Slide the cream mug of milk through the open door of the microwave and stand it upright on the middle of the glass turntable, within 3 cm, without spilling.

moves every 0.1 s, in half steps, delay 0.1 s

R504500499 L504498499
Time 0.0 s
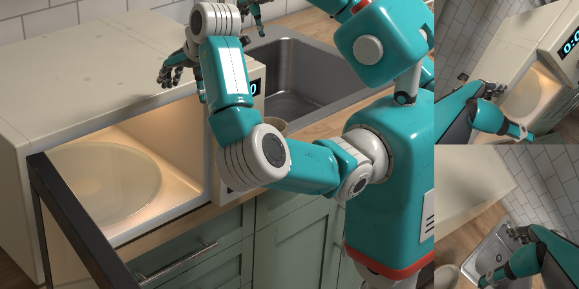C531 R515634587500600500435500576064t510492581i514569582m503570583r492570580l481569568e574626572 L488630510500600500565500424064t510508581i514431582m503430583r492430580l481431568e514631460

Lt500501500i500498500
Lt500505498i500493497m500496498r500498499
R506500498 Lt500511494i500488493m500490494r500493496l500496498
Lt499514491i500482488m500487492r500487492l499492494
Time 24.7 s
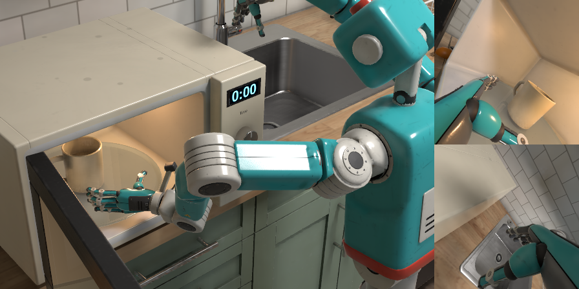C531 R515634587500600500435501576064t510492581i514569582m503570583r492570580l481569568e574626572 L456683522445495583583499555064t509523571i514413570m503412571r492412568l479416554e500646475

L548492475511490502500
L530496484506494501500
L514496493
L507498496
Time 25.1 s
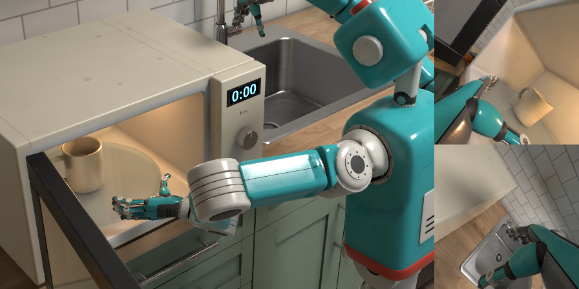C531 R516634587500600500435500576064t510492581i514569582m503570583r492570580l481569568e574627572 L466682517438487577578495562064t510525570i514413570m503412571r492412568l479416554e502650468

hold
hold
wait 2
L504496499
L504494499
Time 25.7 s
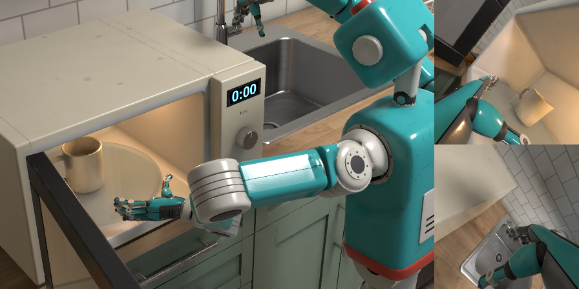C531 R515634587500600500435500576064t510492581i514569582m503570583r492570580l481569568e574627572 L466682516438487577578495562064t510525570i514413570m503412571r492412568l479416554e502650468

hold
hold
hold
hold
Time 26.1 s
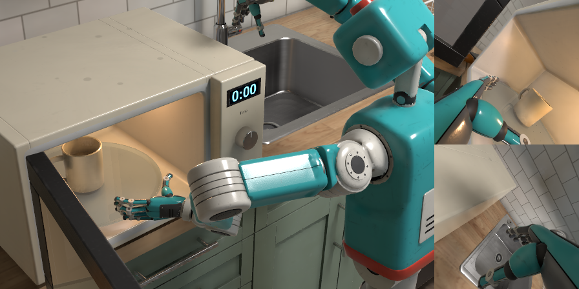C531 R515634587500600500435500576064t510492581i514569582m503570583r492570580l481569568e574627572 L466682517438487577578495562064t510525570i514413570m503412571r492412568l479416554e502650468

hold
hold
hold
hold
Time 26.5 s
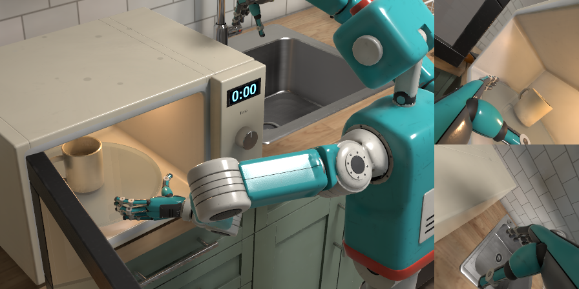C531 R515634587500600500435500576064t510492581i514569582m503570583r492570580l481569568e574627572 L466682517438487577578495562064t510525570i514413570m503412571r492412568l479416554e502650468

hold
hold
hold
hold
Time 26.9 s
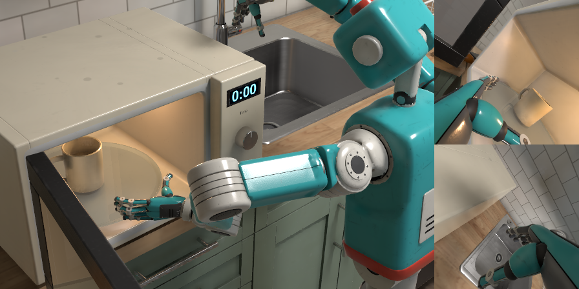C531 R515634587500600500435500576064t510492581i514569582m503570583r492570580l481569568e574627572 L466682517438487577578495562064t510525570i514413570m503412571r492412568l479416554e502650468

done
